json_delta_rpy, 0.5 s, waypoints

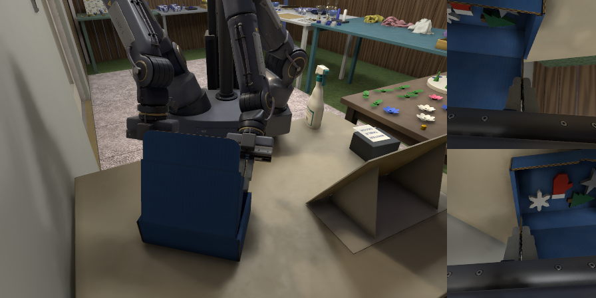R 481 -173 789, 35 -8 -93, 23 97 0, 2. L 526 41 773, 83 -18 -54, 20 98 -2, 2. Base. Camera 995 13 1186, -83 -2 -55, -1 100 -2

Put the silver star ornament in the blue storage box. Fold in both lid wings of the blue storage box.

{"right": {"position": {"x": -24.5, "y": 4.3, "z": -33.8}, "rotation": {"roll": -3.9, "pitch": -18.0, "yaw": 0.4}, "grip": 0.13}, "left": {"position": {"x": -16.8, "y": 3.4, "z": -33.9}, "rotation": {"roll": -3.7, "pitch": -17.2, "yaw": 1.2}, "grip": 0.00}, "base": {"forward": 0.0, "left": -0.2, "turn_left": 0.0}}
